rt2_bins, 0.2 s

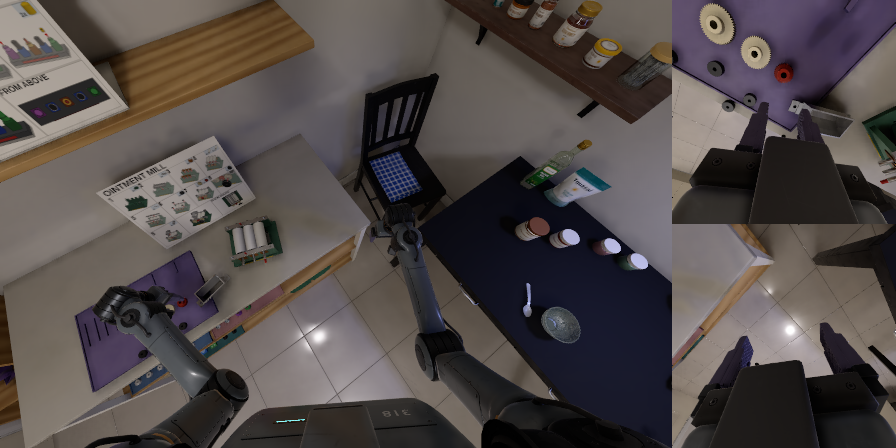R 469 -208 98, 0 0 -100, 0 -100 0, 94. L 269 549 108, 0 0 -100, 82 -57 0, 42. Base. Camera 216 -3 921, 36 -2 -93, -6 -100 0

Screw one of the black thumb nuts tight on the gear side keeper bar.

0 128 128 128 128 128 128 0 120 136 125 128 128 135 142 128 128 128
